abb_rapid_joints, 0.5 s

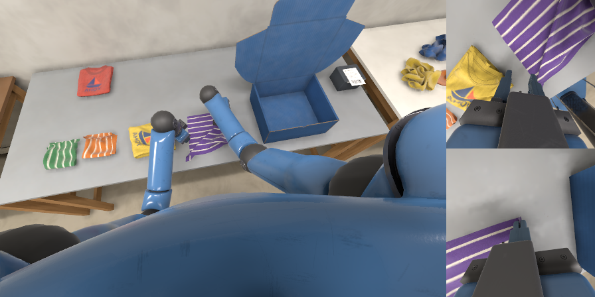R joints -18 27 66 -23 -86 24, 618 -129 820, 22 -34 -92, -13 -94 32, 2. L joints -17 4 112 2 -99 -35, 485 87 885, 26 -11 -96, -77 -62 -13, 38. Torso joints 692. Base. Camera 88 -12 1594, 39 -8 -92, -20 -98 0
T_ROB_R: MoveAbsJ [-18.3,26.7,65.7,-22.9,-86.4,23.6], vmax, fine, tool0;
T_ROB_R: g_MoveTo 2.1;
T_ROB_L: MoveAbsJ [-16.7,3.7,111.7,1.9,-99.3,-34.7], vmax, fine, tool0;
T_ROB_L: g_MoveTo 37.8;
Set_torso [692.0];
Set_base [0.0,0.0,0.0];

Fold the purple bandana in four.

T_ROB_R: g_MoveTo 3.7;
T_ROB_L: MoveAbsJ [-17.5,17.1,92.8,-1.9,-99.3,-48.0], vmax, fine, tool0;
